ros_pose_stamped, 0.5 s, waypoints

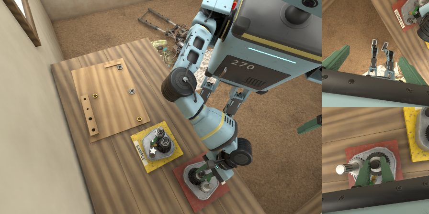R 558 -63 882, 39 -31 -87, -63 -78 0, 22. L 395 177 1181, 0 0 -100, 0 -100 0, 110. Base. Camera 724 -252 1624, -47 -9 -88, -34 93 9
right_pose: {position: {x: 0.5580, y: -0.0629, z: 0.8818}, orientation: {x: 0.912, y: -0.321, z: 0.242, w: 0.085}}
right_gripper: {position: 0.0220}
left_pose: {position: {x: 0.3948, y: 0.1774, z: 1.1809}, orientation: {x: -1.000, y: -0.001, z: 0.001, w: 0.000}}
left_gripper: {position: 0.1100}
base: {forward: 0.0000, left: 0.0000, turn_left: 0.000}

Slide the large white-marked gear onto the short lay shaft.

right_pose: {position: {x: 0.5574, y: -0.0627, z: 0.8837}, orientation: {x: 0.915, y: -0.310, z: 0.244, w: 0.082}}
right_gripper: {position: 0.0012}
left_pose: {position: {x: 0.3945, y: 0.1773, z: 1.1811}, orientation: {x: -1.000, y: -0.001, z: 0.001, w: 0.000}}
base: {forward: -0.0001, left: 0.0001, turn_left: 0.000}
